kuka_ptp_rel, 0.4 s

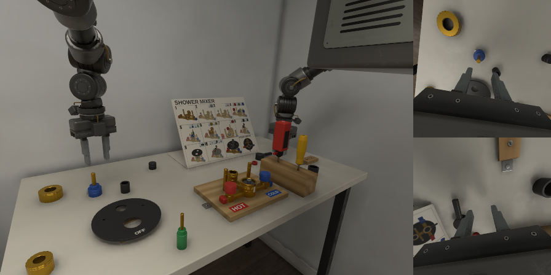R joints 79 17 -126 67 -49 4 41, 567 -227 57, 0 0 -100, -97 -26 0, 40. L joints 83 47 -119 64 -56 10 -46, 548 508 126, 0 -1 -100, 38 -92 1, 44. Torso joints 916. Base. Camera -144 478 386, 87 -41 -29, -42 -91 4

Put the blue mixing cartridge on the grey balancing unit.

R: PTP_REL {A1 0.04, A2 0.06, A3 0.03, A4 0.22, A5 -0.02, A6 -0.14, A7 0.11}
L: PTP_REL {A1 -2.52, A2 -1.23, A3 0.20, A4 -4.74, A5 1.60, A6 1.52, A7 0.22}
